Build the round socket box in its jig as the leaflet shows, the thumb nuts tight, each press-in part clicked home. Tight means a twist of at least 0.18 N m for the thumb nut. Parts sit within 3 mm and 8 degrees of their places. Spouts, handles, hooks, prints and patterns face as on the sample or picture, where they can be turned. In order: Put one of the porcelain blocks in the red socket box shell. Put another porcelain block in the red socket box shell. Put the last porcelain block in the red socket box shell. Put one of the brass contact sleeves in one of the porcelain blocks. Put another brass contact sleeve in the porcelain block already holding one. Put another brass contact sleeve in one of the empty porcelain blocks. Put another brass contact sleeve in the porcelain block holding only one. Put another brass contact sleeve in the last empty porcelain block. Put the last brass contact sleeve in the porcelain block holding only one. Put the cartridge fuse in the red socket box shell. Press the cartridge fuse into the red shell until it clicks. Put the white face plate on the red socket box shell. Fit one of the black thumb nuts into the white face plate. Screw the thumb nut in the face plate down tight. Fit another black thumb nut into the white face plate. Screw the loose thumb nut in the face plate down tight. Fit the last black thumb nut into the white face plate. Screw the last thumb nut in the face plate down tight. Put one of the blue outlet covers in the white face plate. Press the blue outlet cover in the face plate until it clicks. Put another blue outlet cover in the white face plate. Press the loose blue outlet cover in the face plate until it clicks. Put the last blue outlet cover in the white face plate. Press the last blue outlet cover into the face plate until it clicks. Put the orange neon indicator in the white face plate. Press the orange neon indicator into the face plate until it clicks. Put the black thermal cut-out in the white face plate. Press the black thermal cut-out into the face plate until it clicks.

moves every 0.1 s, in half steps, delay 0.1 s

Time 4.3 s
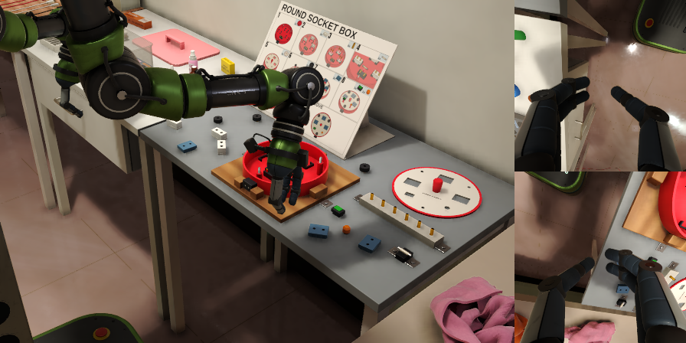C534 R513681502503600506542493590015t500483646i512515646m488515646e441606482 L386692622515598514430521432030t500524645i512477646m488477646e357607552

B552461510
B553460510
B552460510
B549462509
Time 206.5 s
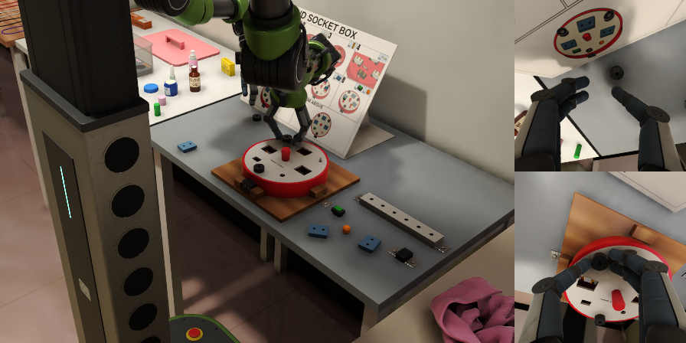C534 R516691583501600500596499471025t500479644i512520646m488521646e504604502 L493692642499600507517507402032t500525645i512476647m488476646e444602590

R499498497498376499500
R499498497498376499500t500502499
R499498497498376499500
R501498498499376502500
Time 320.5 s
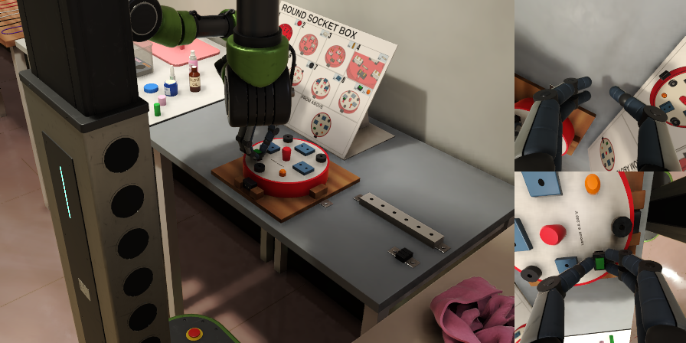C534 R497689564496600497423495436014t500484645i512515646m488514646e495608472 L496691626489598482551521584026t500522645i512479647m488479647e430608568

hold
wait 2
Rt500506498i500495498m500495498
Rt500502499i500498499m500498499
Rt500499500i500501500m500501500
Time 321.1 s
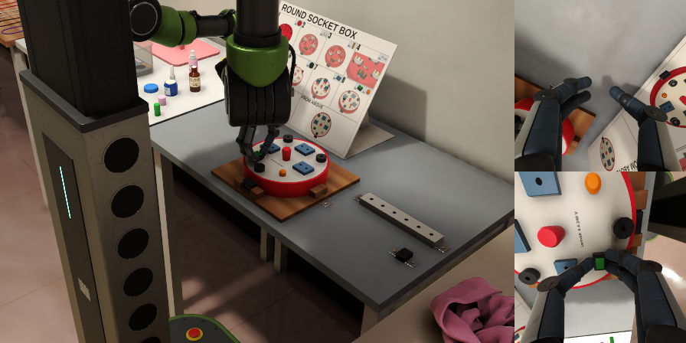C534 R498690564496600497423495436014t500484645i512515646m488515646e495608473 L496691626489598482551521584026t500522645i512479647m488479647e430608568

Rt500498500i500502500m500502500
Rt500498500i500503500m500502500
Ri500502500
Rt500499500m500502500
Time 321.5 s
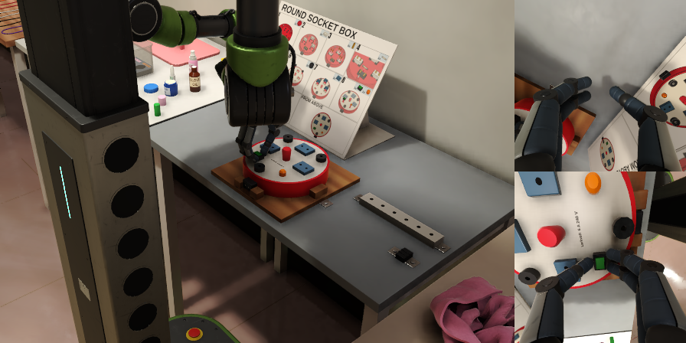C534 R498690564496600497423495436019t500481645i512518646m488517646e495608473 L496691626489598482551521584026t500522645i512479647m488479647e430608568

R499490497i500501500m500502500
R499480497t500499500i500501500m500502500
R499472497i500501500
R497472497t500499501m500499500
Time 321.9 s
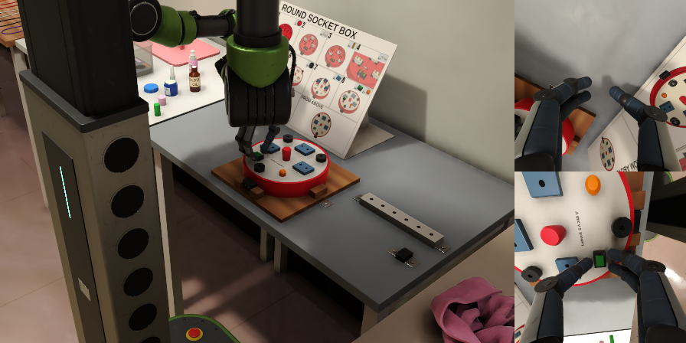C534 R498688564496600497423495436022t500480645i512519646m488519647e495608472 L496691626489598482551521584026t500522645i512479647m488479647e430608568

R492480493497500503500t500502499i500498499m500497499
R487490489494500506500t500501500i500499500m500499500
R483496486491500510500t500503499i500498499m500498499
R483498488491500510500t500505499i500496499m500496499
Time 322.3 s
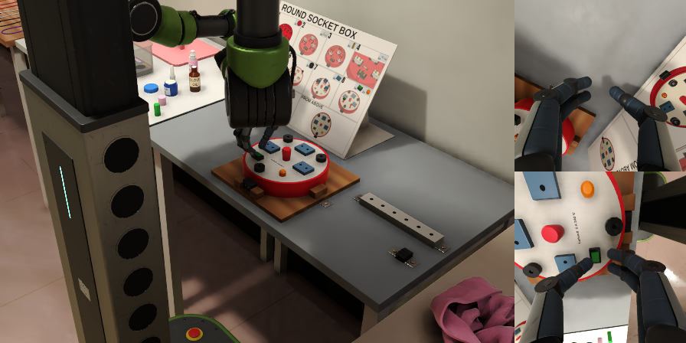C534 R496685563493600495423492437020t500481645i512518646m488517646e496608471 L496691626489598482551521584026t500522645i512479647m488479647e430608568

R488502492t500508497i500493498m500494498
R496508494497500503500t500499501i500501501m500500501
R499512496t500496502m500504502
R501512498
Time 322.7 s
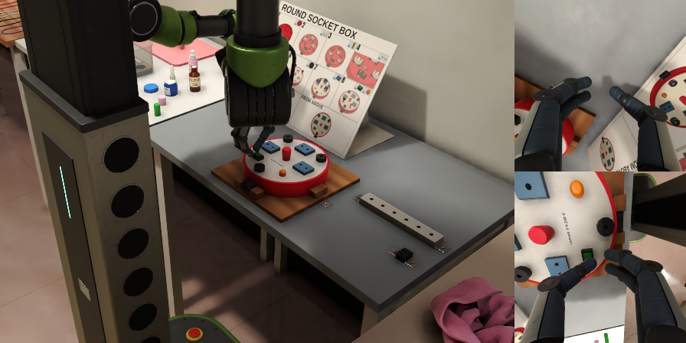C534 R494686561490599491424486437013t500485644i512515645m488514646e495608472 L496691626489598482551521584026t500522645i512479647m488479647e430608568

R499512497
R501512498m500501500
R499516497t500497501
R501518498
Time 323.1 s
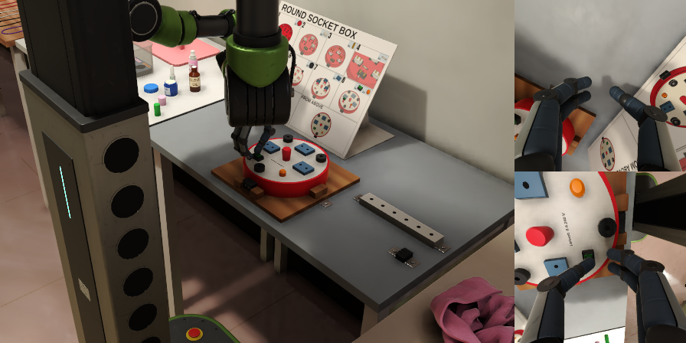C534 R495687562490599491423487437017t500484644i512518646m488518647e495608472 L496691626489598482551521584026t500522645i512479647m488479647e430608568

R499520497t500494502
R497524497t500493503
Rt500491504
Rt500489505
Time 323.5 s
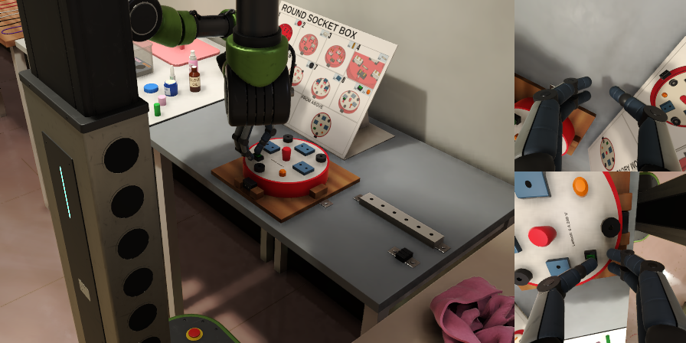C534 R495688562490599492423488437013t500487642i512518646m488518647e495608473 L496691626489598482551521584026t500522645i512479647m488479647e431608568

Rt500488505
Rt500486506
Rt500485506
R496520494t500484507
R494512494t500482507
R494504494t500481507
R494498494t500480506
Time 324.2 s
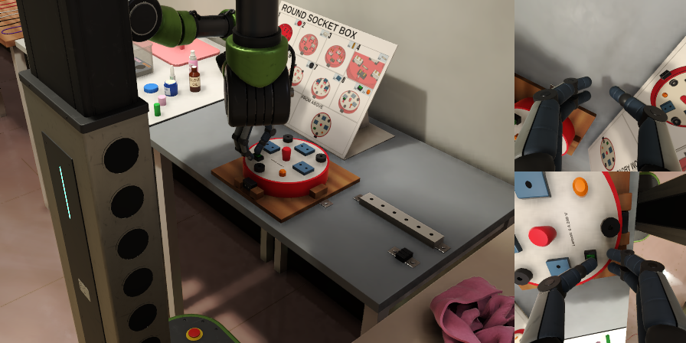C534 R495688562491599492423488437015t500486643i512518646m488518647e495608473 L496691626489598482551521584026t500522645i512479647m488479647e431608568

R497492497t500481505
R499482497
R502474492
R506470462499500502500t500507498
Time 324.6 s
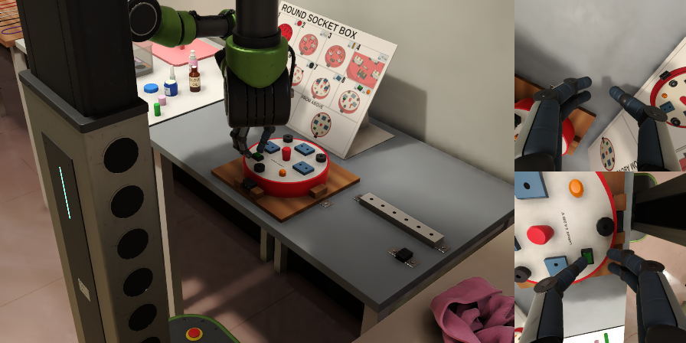C534 R494686561490599491423487437031t500469649i512518646m488518647e495608472 L496691626489598482551521584026t500522645i512479647m488479647e430608568

R511476426t500513496
R516488394499500504500t500513496
R518498380497500503500
R520508374497500503500
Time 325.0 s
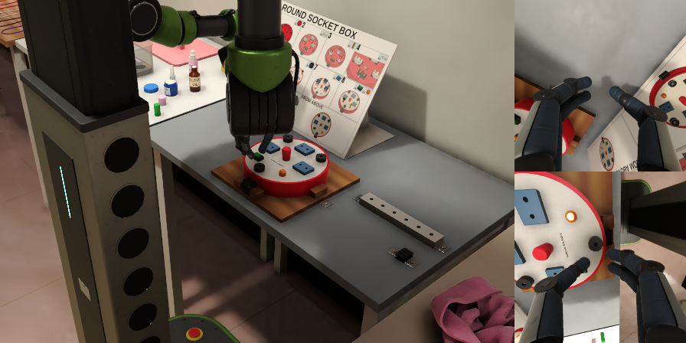C534 R496682551489599491424485437023t500478646i512518646m488518647e496606461 L496691626489598482551521584026t500522645i512479647m488479647e430608568

R519514376497500503500
R519518376
R519520378497500501500
R519522378497500501500
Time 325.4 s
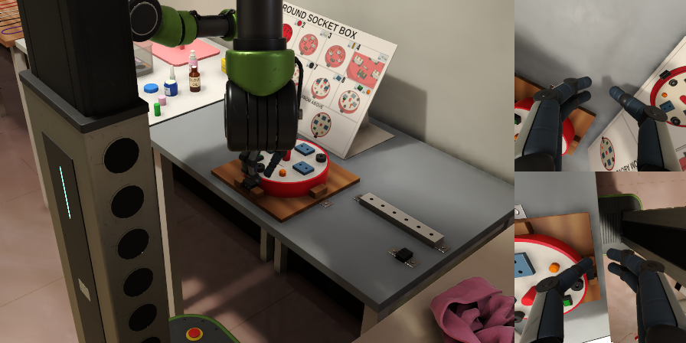C534 R499684528486598489424483437020t500481645i512518646m488518647e496600441 L496691626489598482551521584026t500522645i512479647m488479647e431608568

R517526382497500503500
R514530399
R510532423497500503500
R503522457
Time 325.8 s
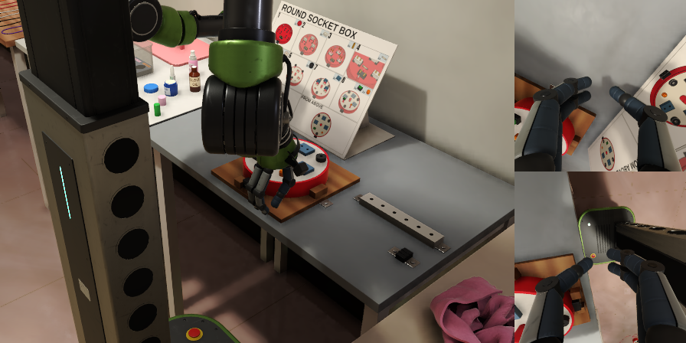C534 R503688507485598488424480438020t500481645i512518646m488518647e489592426 L496691626489598482551521584026t500522645i512479647m488479647e431608568

R502512482
hold
hold
hold
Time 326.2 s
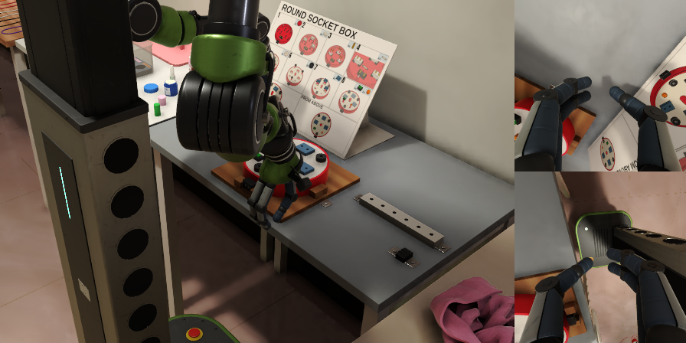C534 R503691502484598487425479438020t500481645i512518646m488518647e484591424 L496691626489598482551521584026t500522645i512479647m488479647e431608568

hold
hold
hold
hold
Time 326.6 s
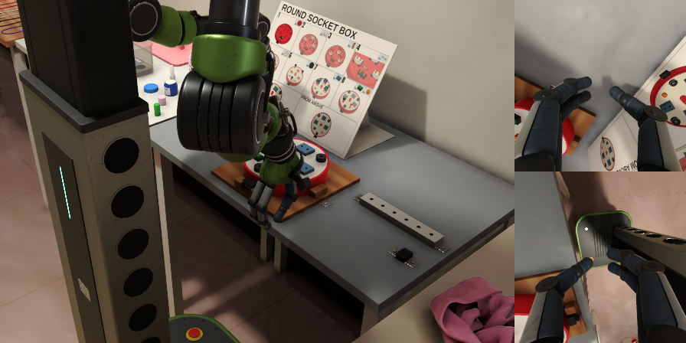C534 R503691502484598487425479438020t500481645i512518646m488518647e484591424 L496691626489598482551521584026t500522645i512479647m488479647e430608568

hold
hold
hold
hold
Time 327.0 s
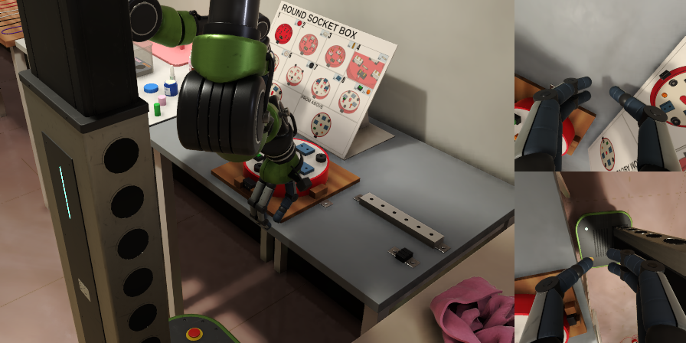C534 R503691502484598487425479438020t500481645i512518646m488518647e484591425 L496691626489598482551521584026t500522645i512479647m488479647e430608568

done
